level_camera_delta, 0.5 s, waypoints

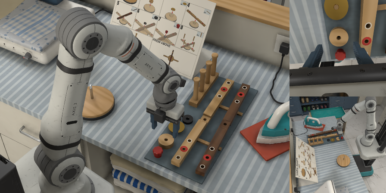R 40 1179 1040, 0 100 1, 86 1 -51, 67. Camera 1261, -1 70 71, 100 2 0

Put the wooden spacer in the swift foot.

R506509497500499499500
